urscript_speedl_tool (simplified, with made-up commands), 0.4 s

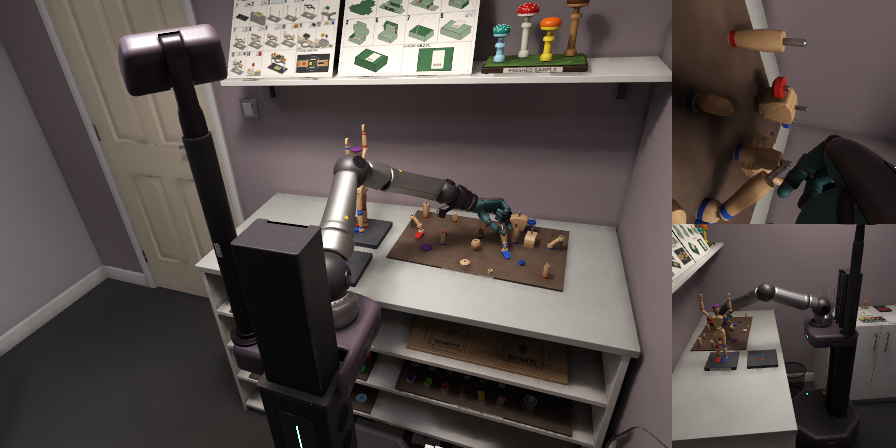R 470 772 1212, 53 60 -59, 75 -1 67, 14, tips 15 27 124, 15 68 125, 6 43 74, -10 40 66, -22 39 60. Base. Camera 859, -5 50 87, 99 10 0

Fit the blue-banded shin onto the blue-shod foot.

speedl(in_tool([-0.005, 0.000, -0.003, 0.01, 0.00, -0.01]), a=5)
rq_move(241)
set_thumb([0.000, 0.009, 0.000])
set_index([0.000, -0.013, 0.000])
set_middle([0.000, 0.000, 0.000])
set_ring([0.000, 0.000, 0.000])
set_little([0.000, 0.000, 0.000])
set_base([0.000, 0.000, 0.000])
